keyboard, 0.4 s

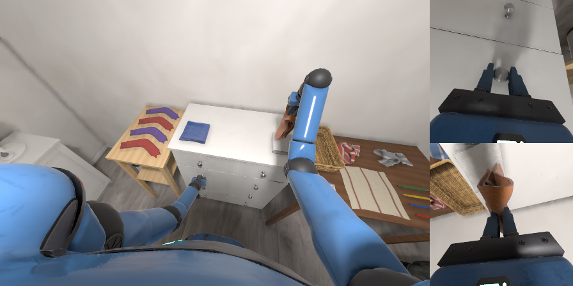R 380 459 556, 12 92 37, -95 0 30, 13. L -98 1015 459, 12 77 63, -98 0 19, 34. Base. Head 11 52. Camera 1084, 0 79 62, 100 0 0

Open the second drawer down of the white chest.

R> x6 L> a2 s10 x10
